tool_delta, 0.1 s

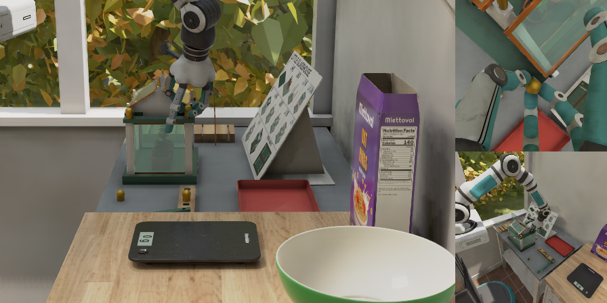R -91 409 1757, -13 93 35, 98 17 -7, 13, tips 0 -15 145, 89 -28 145, 9 13 146, -8 10 145, -92 -30 144. Base. Camera 594, 0 28 96, 100 -1 0

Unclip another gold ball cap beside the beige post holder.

R500500500500500500487t501512492i500500500m494489493r503495497l500500500 B500500500
